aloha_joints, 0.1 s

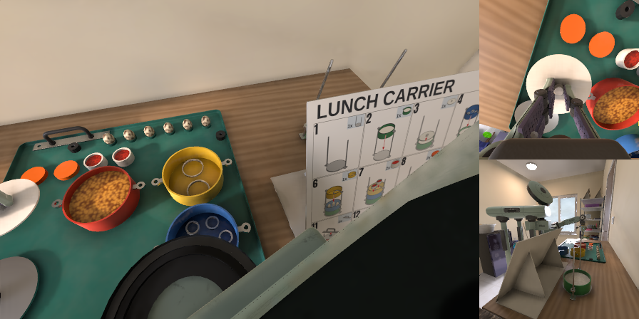R joints -91 103 69 108 71 105 153, 585 253 88, 0 0 -100, 10 -100 0, 16. Torso joints 618. Base. Head -33 55. Camera 216 -39 437, 48 -31 -82, -54 -84 0
[-1.593, 1.799, 1.212, 1.883, 1.236, 1.828, 2.669, 0.13, 0.618, 0.000, 0.000, 0.000, -0.576, 0.958]

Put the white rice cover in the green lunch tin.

[-1.564, 1.837, 1.185, 1.931, 1.177, 1.820, 2.575, 0.08, 0.619, 0.000, 0.000, 0.000, -0.576, 0.958]
